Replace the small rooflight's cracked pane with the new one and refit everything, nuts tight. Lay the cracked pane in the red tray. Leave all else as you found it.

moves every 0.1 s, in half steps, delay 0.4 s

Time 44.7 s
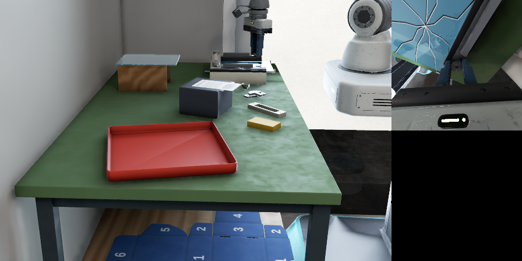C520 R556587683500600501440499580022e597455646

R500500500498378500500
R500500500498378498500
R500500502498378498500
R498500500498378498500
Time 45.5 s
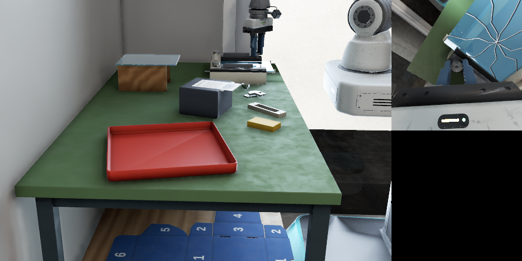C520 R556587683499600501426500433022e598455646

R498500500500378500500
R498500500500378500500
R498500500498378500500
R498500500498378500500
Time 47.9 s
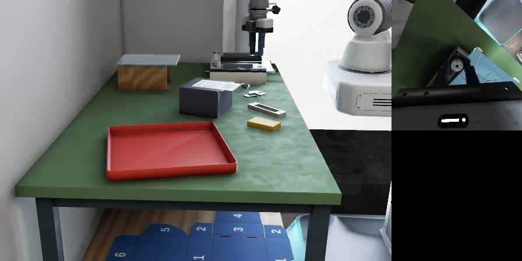C520 R555587683500600500556500417028e597455646

R500500500500622498500
R500500498500622498500
R500500500500622500500
R500500500502622500500
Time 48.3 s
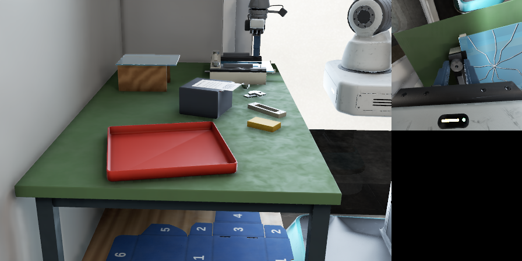C520 R556587684500600500470500404028e598455646

R500500500502622500500
R499500504500622500500
R500500500500622500500
R500498500500622500500
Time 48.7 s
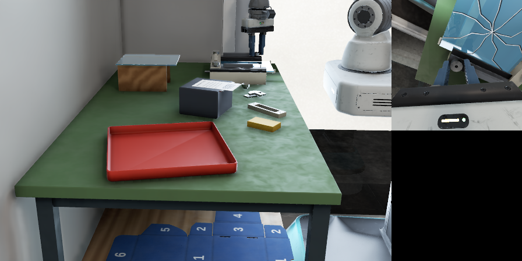C520 R556587683500600500407500462028e597455646

R498500500502622500500
R500500500500622498500
R500500500500620500500
R500500500500622500500
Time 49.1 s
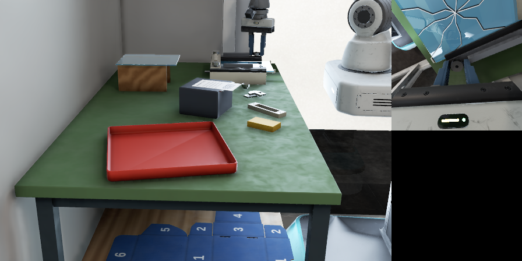C520 R556587683500600500412500548028e597455646

R502500500500622500500
R500500500500614498489
R500500500502572498500
R500500500502528500500
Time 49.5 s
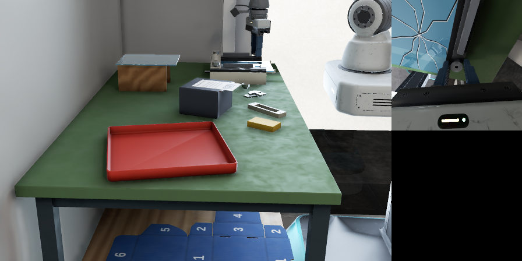C520 R555587684500600500481500598028e597455646

hold
hold
hold
R500498498500498500493
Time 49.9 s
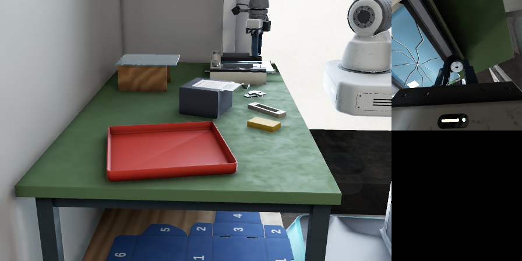C520 R555587684500600500545500589024e597455646

R500498498500492500504
R500498498498450500500
R500498498498406500500
R500498500498382500500
R500498500498380500500
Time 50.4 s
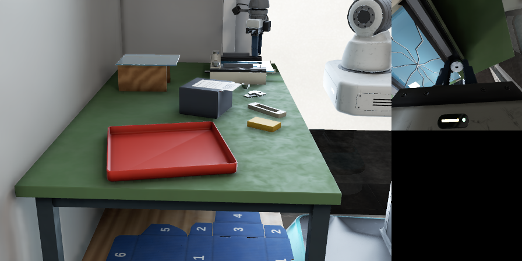C520 R555587684500600500545500589023e597455646

R500498500498378500500
R500498500498378500500
R500498500498378500500
R500498500498378500500
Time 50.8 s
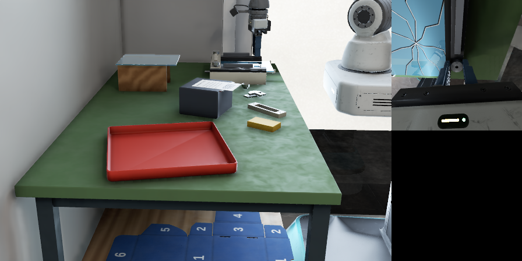C520 R555587683500600501480499598023e597455646

R500498500498378500500
R500498502498380500500
R500498502498380498500
R500498502498378498500
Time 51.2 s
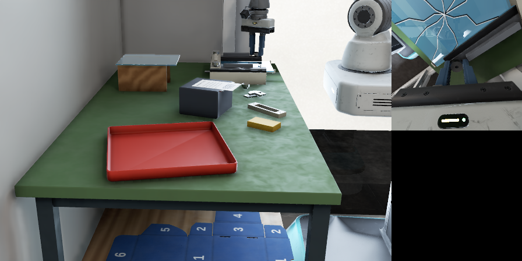C520 R556587683500600501417499556023e597455646

R500498502498378498500
R498498502500378500500
R498498502500378500500
R498498502500378500500
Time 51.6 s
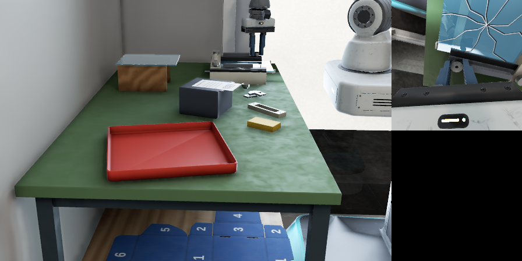C520 R556587683499600500408499461023e598455646

R498498500500378500500
R498498500500378500500
R498498500500378500500
R498498500498378500500
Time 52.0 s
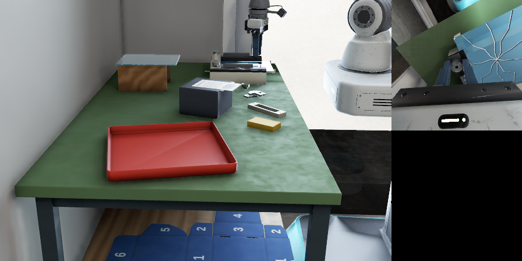C520 R556587683500600500472500404023e598455646

R498498500498378500500
R498498498498378500500
R498498498498378500500
R498498498498378500500
